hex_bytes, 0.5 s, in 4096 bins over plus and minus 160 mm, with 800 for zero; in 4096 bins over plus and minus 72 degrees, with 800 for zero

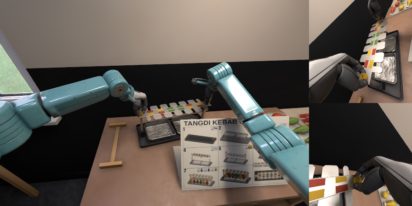R 285 385 540, 0 100 -1, 49 1 87, 15, tips 14 32 124, 24 61 125, 6 62 125. L -68 384 448, -1 100 -1, -46 -1 -89, 15, tips 15 -31 124, 25 -62 126, 5 -61 125. Base. Head -6 36. Camera 563, 0 59 81, 100 0 0

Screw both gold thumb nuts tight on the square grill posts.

80580C8007FB807C57CF17C96BD8798238BC83E8058B083E7F47FF8058007F6C40CF27E896988381E73384380075F844800800800800800
